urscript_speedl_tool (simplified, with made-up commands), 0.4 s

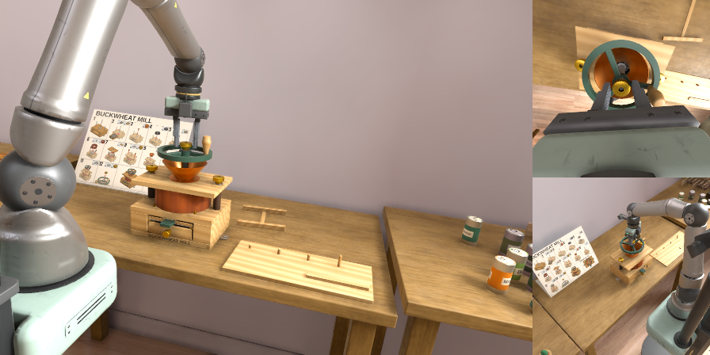R -196 238 1013, -1 100 0, 100 1 5, 38. Base. Camera 499, 3 30 95, 99 -10 0

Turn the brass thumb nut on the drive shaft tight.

speedl(in_tool([0.000, 0.000, 0.000, 0.00, -0.01, -1.47]), a=5)
rq_move(166)
set_base([0.000, 0.000, 0.000])
